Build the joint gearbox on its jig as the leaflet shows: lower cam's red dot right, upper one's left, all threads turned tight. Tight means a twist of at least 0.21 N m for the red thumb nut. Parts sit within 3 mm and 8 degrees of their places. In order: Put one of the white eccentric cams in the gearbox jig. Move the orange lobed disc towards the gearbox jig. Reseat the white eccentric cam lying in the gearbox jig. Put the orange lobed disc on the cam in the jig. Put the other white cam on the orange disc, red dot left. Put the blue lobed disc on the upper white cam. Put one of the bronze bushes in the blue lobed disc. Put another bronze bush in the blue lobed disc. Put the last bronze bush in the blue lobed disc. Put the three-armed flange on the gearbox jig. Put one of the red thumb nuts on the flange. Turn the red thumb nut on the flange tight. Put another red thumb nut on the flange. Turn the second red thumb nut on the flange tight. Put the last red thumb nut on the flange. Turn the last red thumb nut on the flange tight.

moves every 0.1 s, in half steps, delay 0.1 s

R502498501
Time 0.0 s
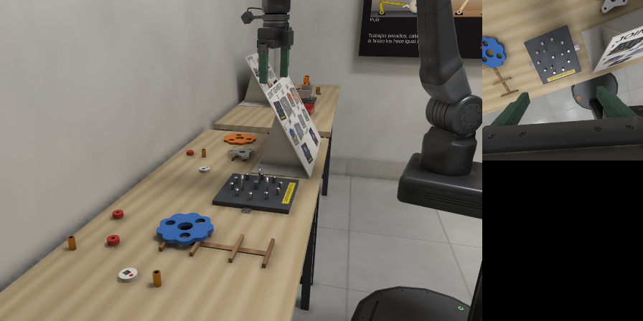C521 R523545510501600500550500587110e614474521

B502503502
B506511506
B511521512
B516531517
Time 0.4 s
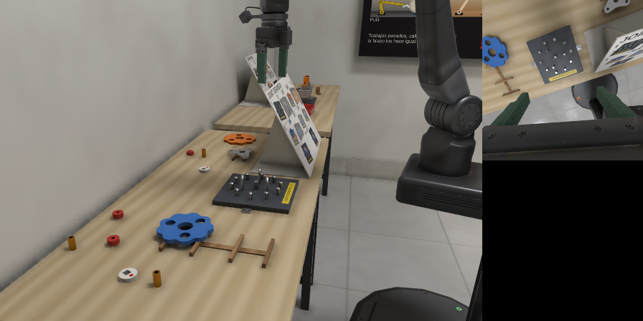C521 R521544507500600500549500587110e612474520

B520540522
B524547526
B526553529
B528556531
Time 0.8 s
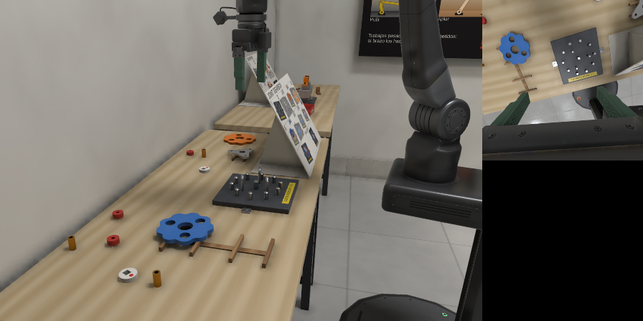C521 R505544485500600500542500591110e597474505

B528557532
B528557532
B527554530
B525549527
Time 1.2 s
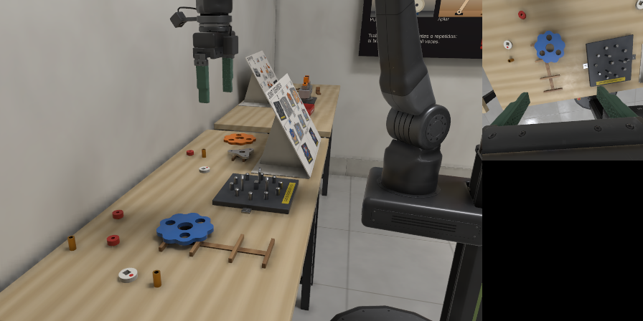C521 R487545452501600500533500594110e577474482

B521542524
B517533519
B512524514
B507514508
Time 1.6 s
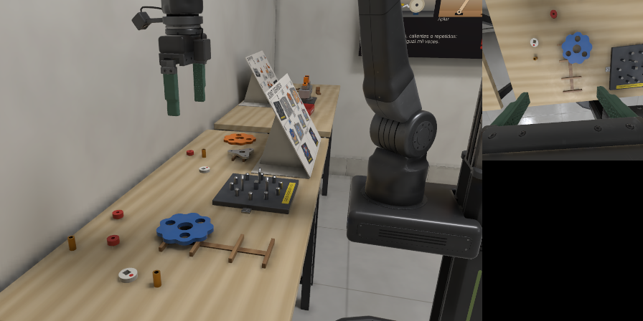C521 R476545429501600500527499596110e563474464

hold
hold
hold
hold
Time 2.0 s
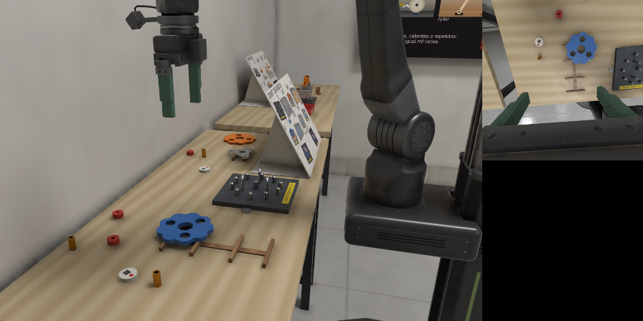C521 R475544427500600500526500597110e561474460

hold
hold
hold
R494520498500504500495
R484544492500508500486
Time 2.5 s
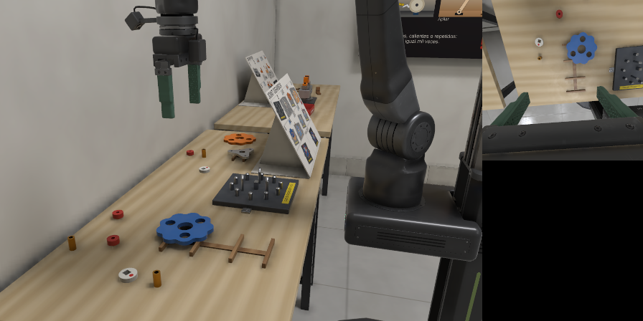C521 R475545427501600500526500597110e560474460

R472568484500510500500
R466584483500514500477
R464592481500516500500
R462594481500516502491
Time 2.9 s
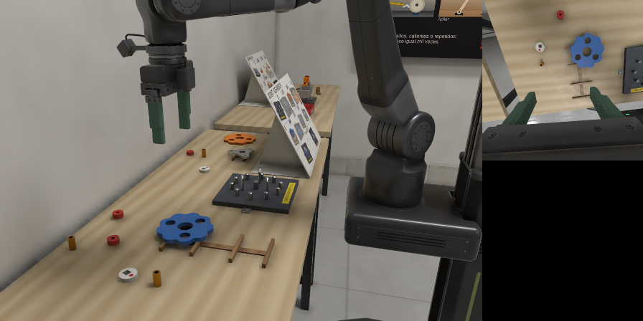C521 R469559423501600501534499594087e553479455

R462594481498516502500
R462594481498516502491
R462592481500514502500
R462592481500514502491
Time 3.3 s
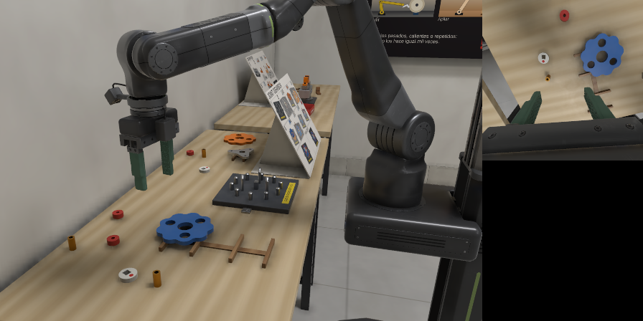C521 R460580418501600500545500589069e541488449

R464592481498516502500
R464592481498516502492
R464588481500514500500
R468582483500514500500
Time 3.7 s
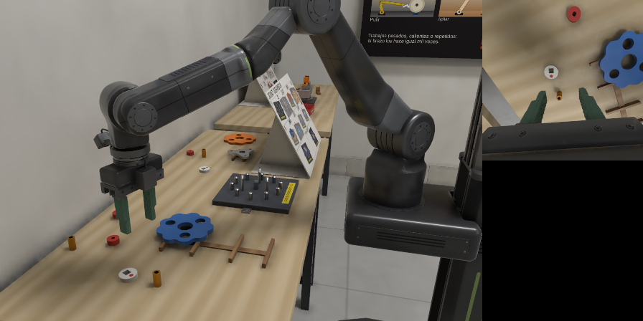C521 R451601414500600500555500583052e530501442

R478564488500510502500
R490540494
R498518498498502502500
R502504500498502502497
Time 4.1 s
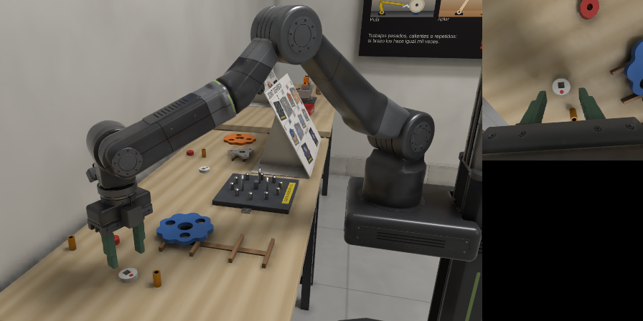C521 R446616411501600501561499579052e523512438

R504498502500500500500
hold
R502498502
hold
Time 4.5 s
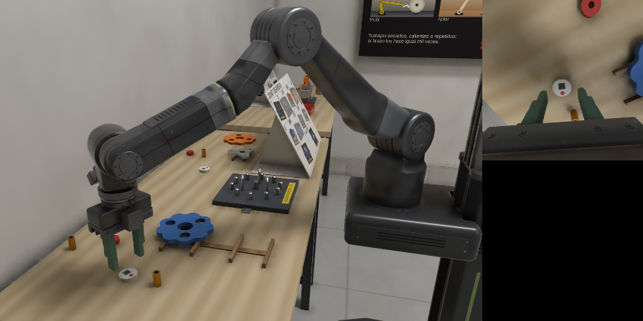C521 R446617411500600500562500579049e522513438

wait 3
R504496502
R504494502
hold
hold
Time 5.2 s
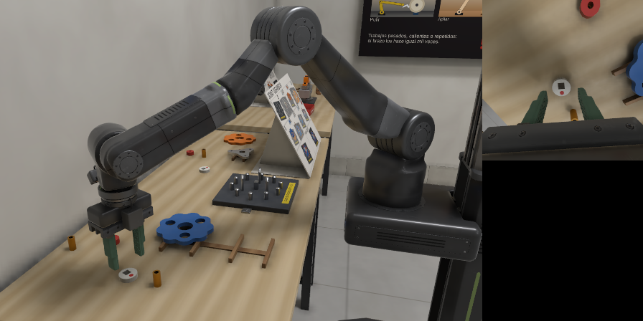C521 R446616411500600500562500579049e523512438

hold
R502518502
R502536500
R502540500
R502532500
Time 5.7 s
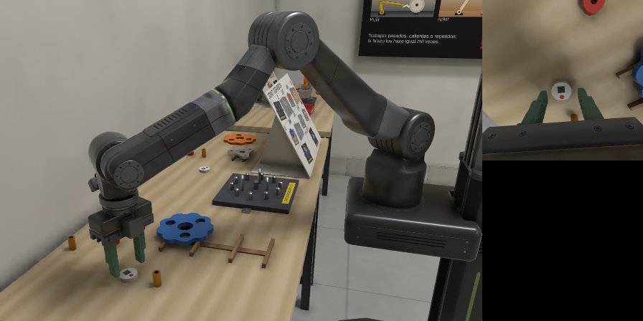C521 R446621411500600500562500579049e521514437

R502518500
hold
hold
R502498502498500502474
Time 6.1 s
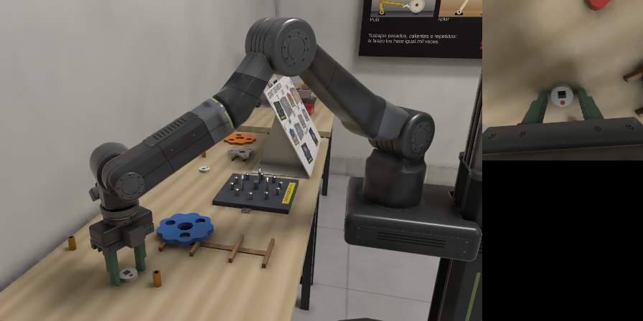C521 R446625410500600500562500579049e520517436

hold
R502498502500500500500
hold
hold
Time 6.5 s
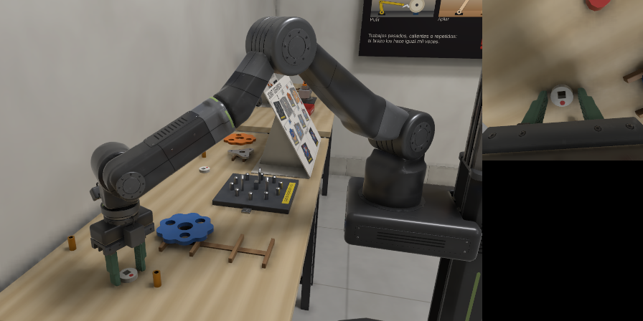C521 R446625411500600500562500579046e520517436

hold
hold
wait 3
R502472502
R504446502
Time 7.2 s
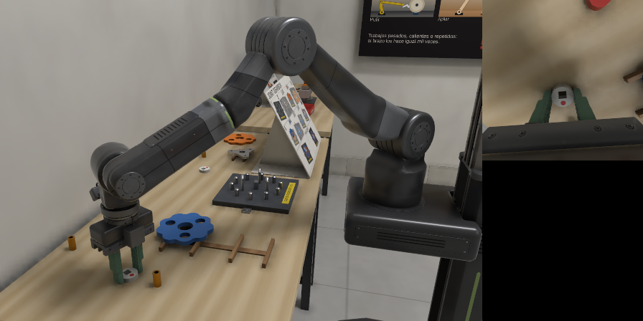C521 R446625411500600500562500579035e520517436

R506426504500498500500
R510418510500494500500
R521420530500484500500
R535434551500472500500
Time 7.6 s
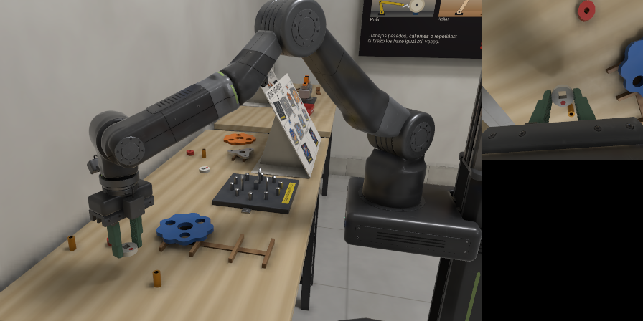C521 R447609412500600500559501581035e525509439

R551458571500460500500
R559480583502450500500
R564492589502448498500
R566496591500448498500
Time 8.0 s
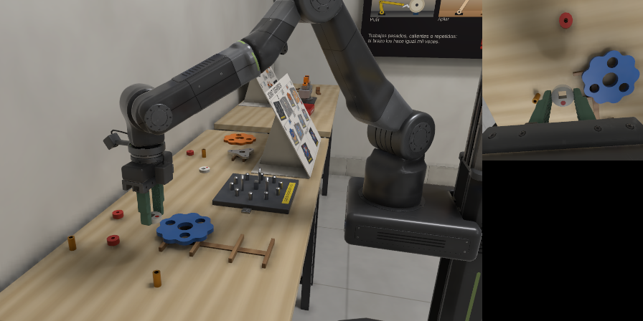C521 R458601428499600500529500596035e533495449

R566498591500446500500
R566498591502446500500
R564498591502448500500
R564498591502448500500
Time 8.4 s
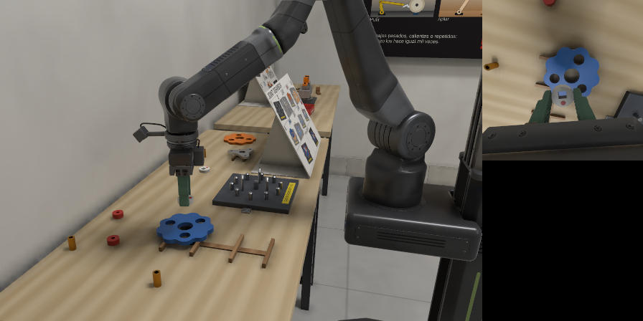C521 R472601448500600499489500599035e542484459

R566498591500446500500
R566498589500446500500
R566498591502446500500
R566498591502446498500
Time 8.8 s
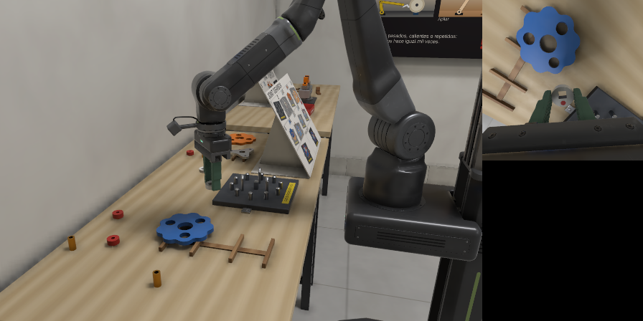C521 R486601468500600499451501587035e550477469

R564498591502446498500
R564498591502448500500
R566498589500448500500
R564500589500446500500
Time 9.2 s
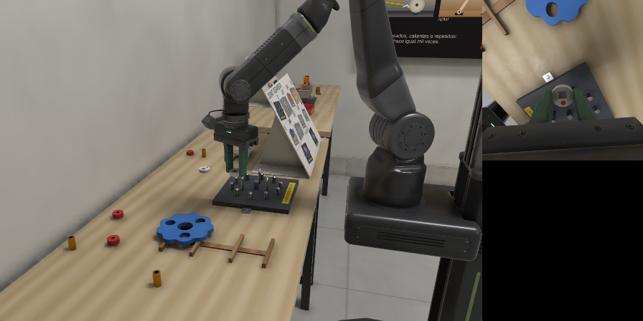C521 R500601488500600499420501560035e558472478

R559506585502448500500
R553514575502456500500
R535524547502472500500
R514530522502488500500
